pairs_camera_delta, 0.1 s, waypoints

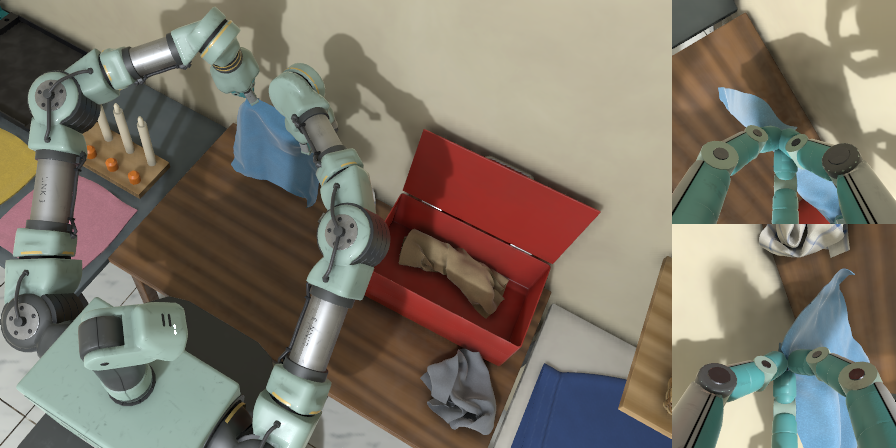R -39 -182 1231, 11 18 98, -98 20 8, 3, tips 0 -6 147, 9 7 146, -9 6 147. L -184 -278 1235, 11 18 98, 50 -86 10, 0, tips 0 2 148, 6 -5 148, -7 -3 144. Base. Camera 1232, 10 -51 -85

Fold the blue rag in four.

R: position x=+0 y=+0 z=+0 rotation rx=-0.2 ry=-0.2 rz=+0.1 grip=+24 thumb thumb_x=+0 thumb_y=+25 thumb_z=-17 index index_x=-28 index_y=-19 index_z=-24 middle middle_x=+30 middle_y=-18 middle_z=-25 | L: position x=+0 y=+0 z=-1 rotation rx=+0.1 ry=+0.0 rz=+0.0 grip=+34 thumb thumb_x=+0 thumb_y=-27 thumb_z=-19 index index_x=-32 index_y=+20 index_z=-29 middle middle_x=+26 middle_y=+13 middle_z=-20 | base forward=+0 left=+0 turn_left=+0.0
